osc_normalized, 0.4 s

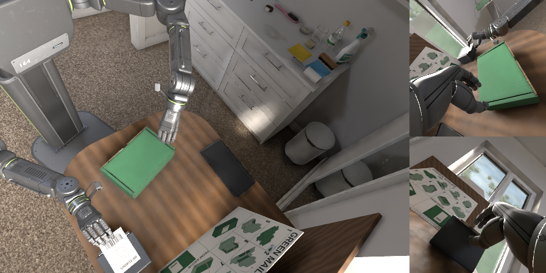R 645 -276 75, 87 -16 -47, 46 -9 88, 25, tips 13 20 105, 18 58 105, 4 58 105, -11 59 102, -23 61 92. L 567 81 142, 1 -1 -100, -33 94 -1, 35, tips 12 -16 105, 17 -63 106, 3 -63 106, -10 -64 102, -23 -66 92. Base. Camera 787 -272 888, -11 51 -86, 81 55 22

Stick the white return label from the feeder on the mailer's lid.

[0.019, -0.005, -0.001, 0.000, 0.000, 0.000, 0.39, 0.003, 0.012, 0.001, 0.000, 0.000, 0.000, 0.000, 0.000, 0.000, 0.000, -0.014, 0.000, 0.000, -0.010, 0.001, 0.000, 0.000, 0.000, 0.000, 0.000, 0.000, 0.14, 0.000, 0.000, 0.000, 0.000, 0.000, 0.000, 0.000, 0.000, 0.000, 0.000, 0.000, 0.000, 0.000, 0.000, 0.000, 0.000, 0.000, 0.000]
